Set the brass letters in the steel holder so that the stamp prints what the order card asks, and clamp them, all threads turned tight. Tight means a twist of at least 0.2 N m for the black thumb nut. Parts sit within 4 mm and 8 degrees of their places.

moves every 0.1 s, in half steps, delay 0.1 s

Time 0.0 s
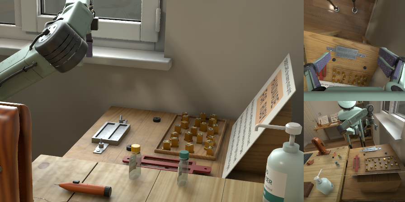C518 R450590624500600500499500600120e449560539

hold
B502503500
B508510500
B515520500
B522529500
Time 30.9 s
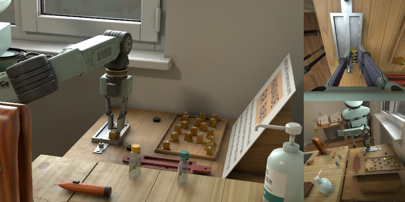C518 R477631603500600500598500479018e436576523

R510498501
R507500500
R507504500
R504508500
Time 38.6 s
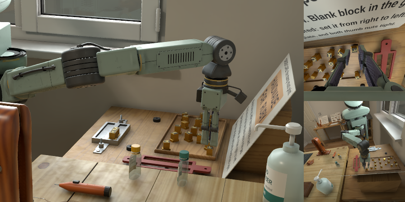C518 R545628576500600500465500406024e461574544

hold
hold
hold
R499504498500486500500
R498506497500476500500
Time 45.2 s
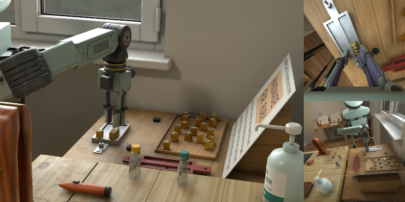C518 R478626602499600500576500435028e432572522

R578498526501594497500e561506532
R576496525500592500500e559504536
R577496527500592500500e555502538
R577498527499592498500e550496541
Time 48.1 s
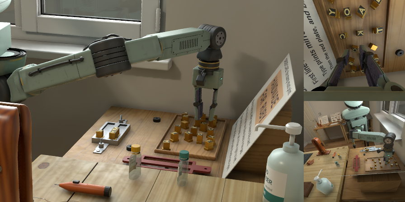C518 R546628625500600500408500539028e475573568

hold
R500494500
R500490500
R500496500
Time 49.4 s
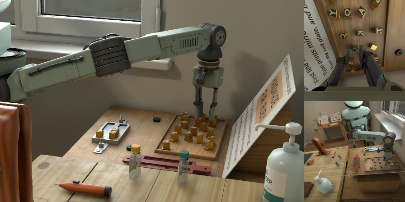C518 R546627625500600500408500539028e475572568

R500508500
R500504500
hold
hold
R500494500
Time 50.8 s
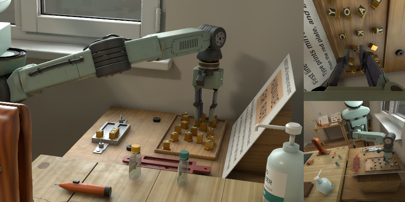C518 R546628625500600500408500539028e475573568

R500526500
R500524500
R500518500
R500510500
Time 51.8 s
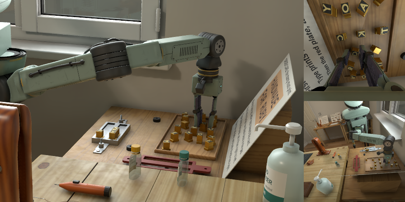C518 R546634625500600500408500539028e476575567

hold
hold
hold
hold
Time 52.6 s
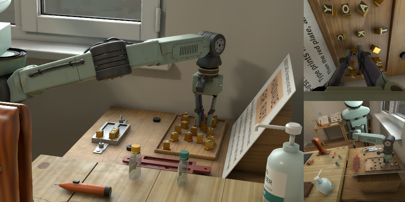C518 R546632625500600500408500539018e476575567

R497448499500496500500
R488460496498482501500
R474474493498462501500
R456488490500438500500
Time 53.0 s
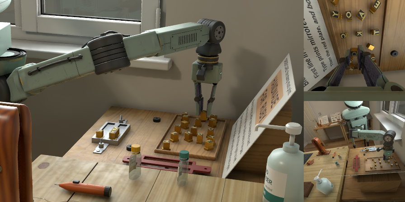C518 R544623624500600500405500531018e474570568

R443492484501418502500e478504447
R434492483501410502500e476508444
R434494483501406502500e475510447
R434496485500406500500e475510450
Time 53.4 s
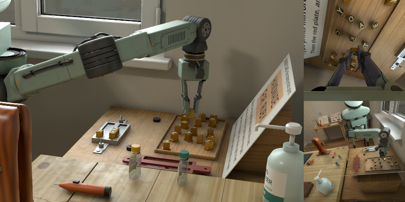C518 R532622621500600500403500474018e470570559

R435496484498408501500
R434498483499408503500
R436498482499408503500
R437498483499408503500
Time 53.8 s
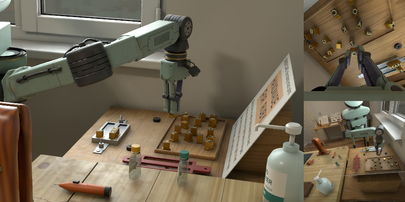C518 R518621618501600500440500420018e464573548

R435498484499408503500
R435500484501408502500
R434500483501406502500
R437500483498408501500e470506467
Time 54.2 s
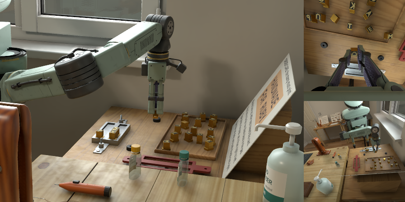C518 R505621614501600500502500400018e459577540

R435502484498408501500e468504468
R435502484499408503500e463496469
R435504484501408502500e466506469
R435502484501408502500e467508471
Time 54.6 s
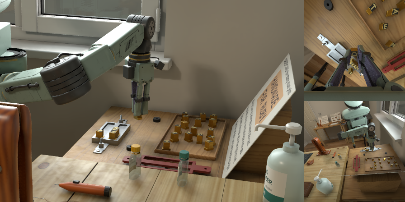C518 R492621611500600500563499423018e453579533

R438504485499410503500e467506471
R451508486499428503500e475508480
R463512490500446500500e478506483
R481514496500470500500e482494490
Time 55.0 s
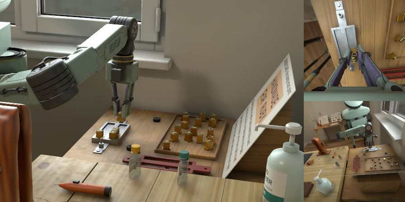C518 R480622608500600500595500470018e446580527

R493514500e486482497
Re493488500
R500504500
hold
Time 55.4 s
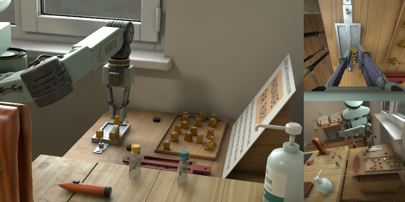C518 R478625608500600500598500478018e443578526

hold
R500510500500500500506
R500520500
R500526500
R500526500
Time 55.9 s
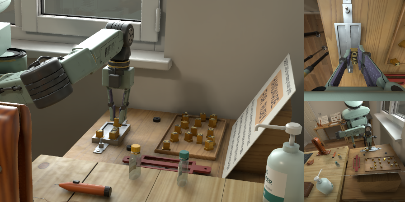C518 R478627608500600500598500478018e443579526

R500522500
R500520500
R500512496
R497508492
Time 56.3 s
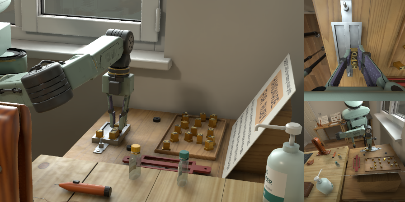C518 R478632608500600500598500478018e444581525

hold
hold
R500502496499500503510
R500502496499500503506
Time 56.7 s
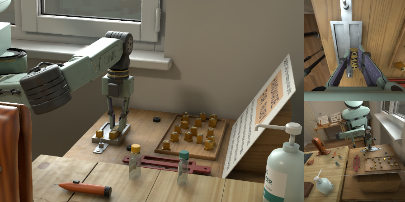C518 R478633607501600500598499478018e443582524

hold
hold
R500498500
R501492502
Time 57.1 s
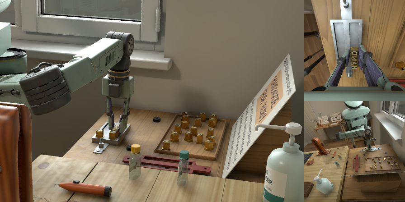C518 R478633606499600500598501478024e443583524

R500484500
R500478500
R503476498
R525474487500494500500
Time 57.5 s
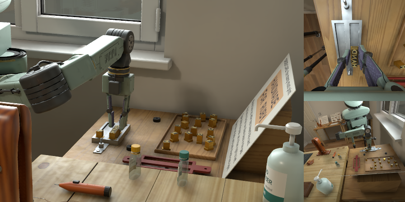C518 R478630607499600500598501478024e443581525

R550474470500488500500
R582480450500482500500
R604490436500476500500e499490503
R617496427500474500500e504486507
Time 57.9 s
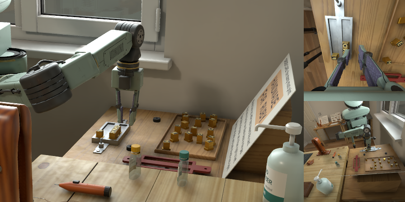C518 R488625601499600500599501486024e443582525

R617498427499474498500
R594510442499478498500
R568518459498484497500
R537518476498490497500
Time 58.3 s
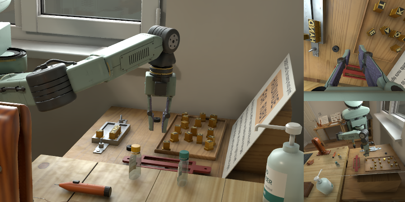C518 R510625587498600500600502503024e446582527

R515516490
hold
hold
hold
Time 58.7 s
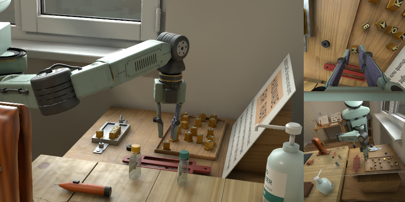C518 R515628584499600500600501508024e447584527

R499510503
R499518503502502499500
R499526503
R500524500500500500500
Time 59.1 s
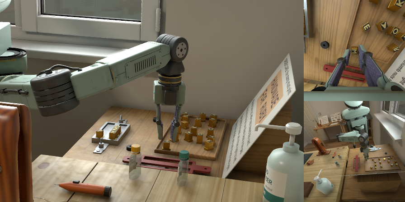C518 R515630584500600500600500507024e447585527

R498518501
R500510500
R500504500
hold
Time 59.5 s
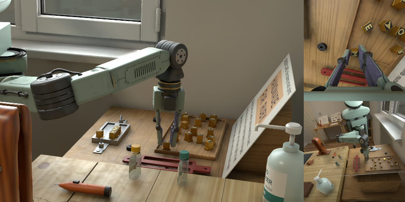C518 R515634584500600500600500507024e447587526

R501500502500500500491
hold
R500500500
hold
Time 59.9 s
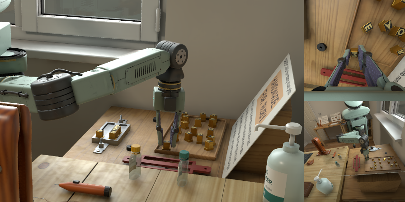C518 R515634585500600500600500507020e448587526

R500498500
R500486500
R500470500500500500496
R500454500
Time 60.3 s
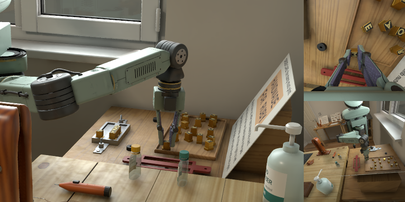C518 R515633585500600500600500507018e447586526

R497448502
R483456514500504500500
R463470528500508500500
R441482545500514500500
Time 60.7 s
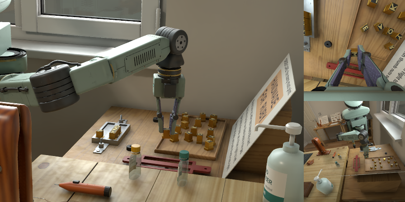C518 R513624586500600500600500506018e447582527

R425490557501518502500
R416494566501520502500
R413496568501520502500
R414498567501520502500
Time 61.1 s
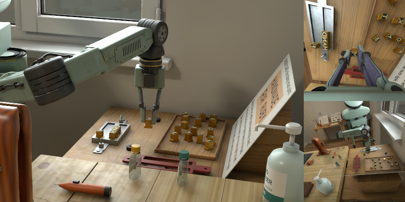C518 R499621597500600500600500494018e444577527

R417502563501520502500
R430510554501518502500
R449518540501512502500
R474518522501506502500
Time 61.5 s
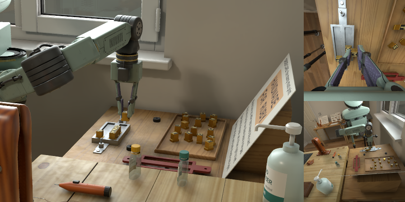C518 R483621609500600500598499481018e443572529

R491516508
hold
hold
hold
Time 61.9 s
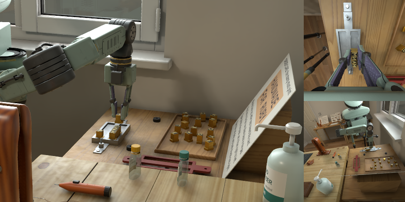C518 R479625612500600500598500478018e444572529

R500510500
R498522501
R498528501
R500526500
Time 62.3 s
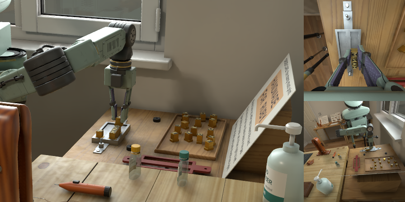C518 R479628612500600500598500478018e444573529

R500522500
R500518500
R501514497
R498508494
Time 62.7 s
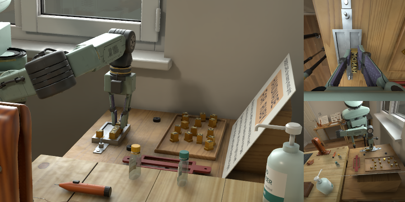C518 R479632612500600500598500478018e445574529

hold
hold
hold
R499500498500502500510
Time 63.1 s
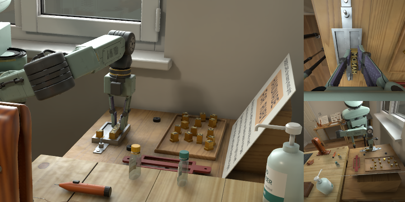C518 R479633611500600500598500478018e444575528

R499500498500502500506
hold
hold
R500496500
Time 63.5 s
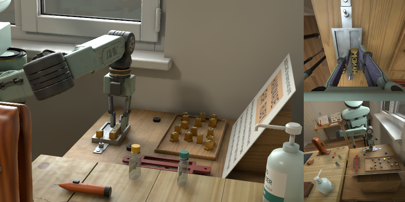C518 R479633611500600500597500478024e444575528

R500490500
R500482500
R500478500
R513476499500490500500
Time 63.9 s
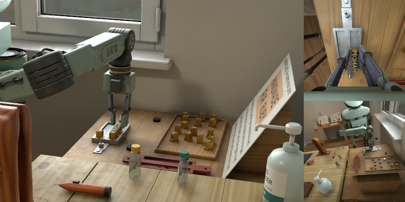C518 R479630611500600500597500478024e444574528

R536476493500474500500
R566480488500452500500
R596486484500432500500
R613492480499418498500
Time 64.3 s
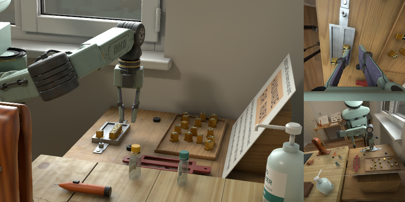C518 R488625609500600500600500502024e446576529

R617496479499414498500e550530530
R619496478499412498500e541504535
R622498479499414498500e539496539
R619500478501414497500
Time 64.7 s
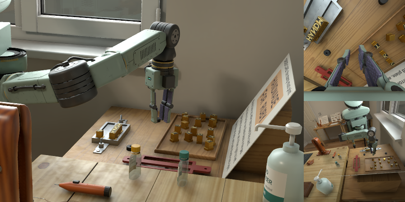C518 R512624605499600500581501558024e456581535

R619502478501412497500
R604508481499424498500
R584514487498440497500
R556518491498460497500
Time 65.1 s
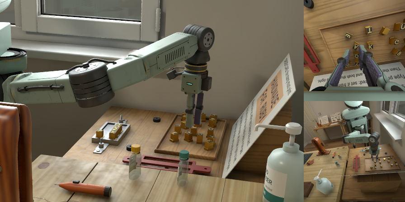C518 R535625601499600500537500593024e466584545

R526516495
R506510498
R500504500501500497500
hold
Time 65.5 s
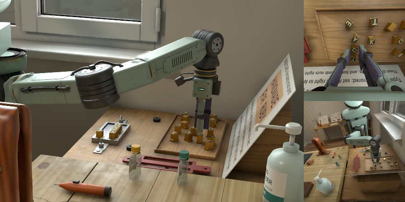C518 R540628600500600500525500597024e469586548

hold
R498510501500498500500
R497520502
R498526501
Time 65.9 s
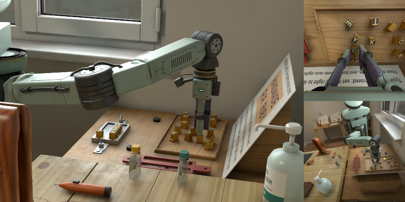C518 R540629600500600500524500597024e469587548

R501524502
R500518500
R500510500
R500504500
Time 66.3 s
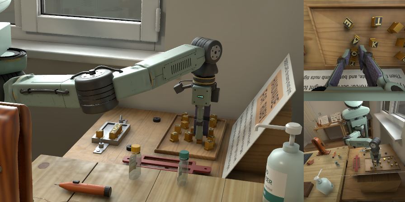C518 R540634600500600500524500597024e469589547

R500502500500500500491
hold
hold
hold
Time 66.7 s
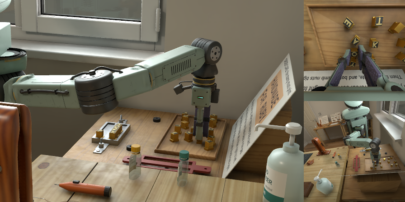C518 R540634600500600500524500597018e469589547

R500498500
R500484500
R500468500500500500496
R498454501
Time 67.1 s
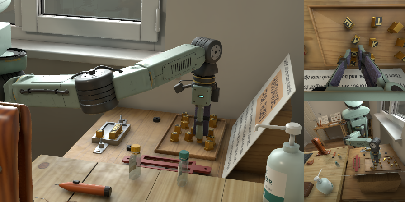C518 R540632600500600500524500597018e469589547

R496450500500502500500e495462508
R477458501500514500500e479450492
R451472501500530500500e468456476
R418482502500548500500
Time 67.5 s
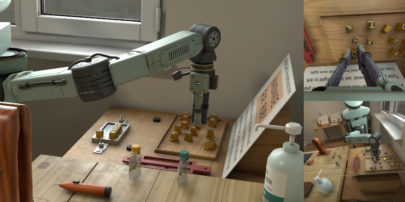C518 R537623601501600500531500595018e467582547

R397488502501562502500
R382492502501572502500
R380494501501574502500e436484448
R379496504501574502500e435482454
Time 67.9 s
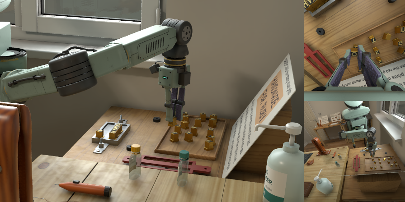C518 R516621601501600500568499573018e456575537

R381498503501574502500e432476460
R381498503502572503500e430472464
R382500502502572503500e434482467
R381502503501574502500e439496468
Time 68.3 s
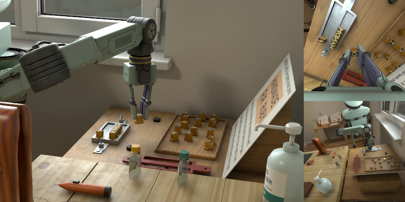C518 R491621602501600500595499530018e442571528

R383506503501572502500e445508469
R407510503501556502500
R430514502499542503500e469506482
R462514500499524503500e495520489
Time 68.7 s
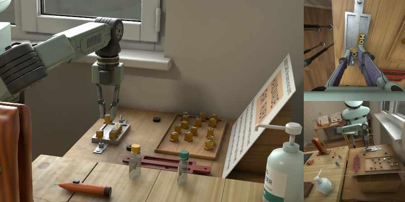C518 R470622602501600500599499485018e429570522

R488514500e511530491
hold
hold
R500500500
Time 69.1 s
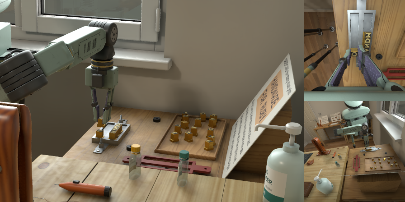C518 R467625602500600500598500478018e430574521

hold
hold
hold
R502510499
R502520499
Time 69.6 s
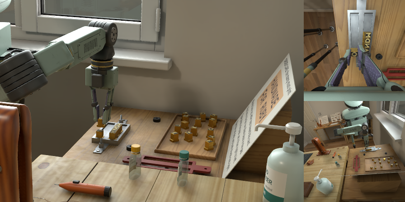C518 R467625602500600500598500478018e430574521

R500526500
R500526500502500499500
R500524500
R500520500
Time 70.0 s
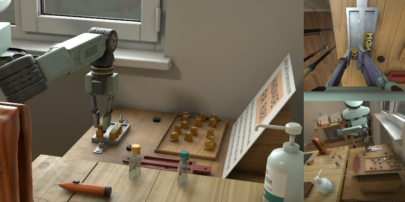C518 R467630602500600500598500478018e430576520

R499512498
R500508496
hold
hold
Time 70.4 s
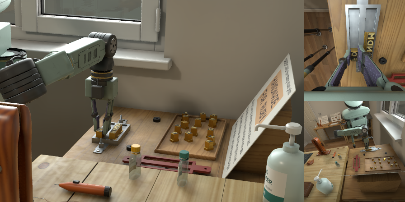C518 R467633601501600500598500478018e430578519

hold
R500500500500500500510
R500500500500500500506
hold
